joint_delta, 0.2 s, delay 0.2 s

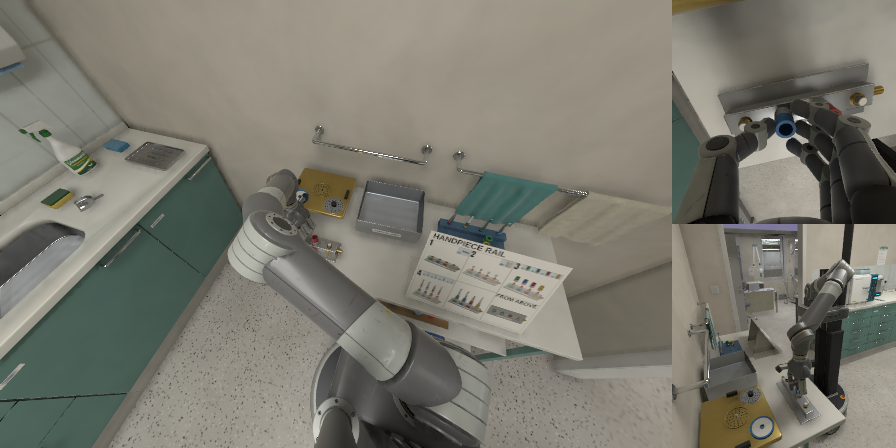R joints -80 67 -46 78 27 70 109, 449 495 90, -1 -9 -100, -21 -97 9, 22, tips 0 -22 176, 30 17 177, 0 23 178, -30 15 177. Torso joints 846. Base. Camera 8 180 904, 54 19 -82, 33 -95 0

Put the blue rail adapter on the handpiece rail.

R505467527518462471383504t500497500i500503500m500503500r500503500 B500500500
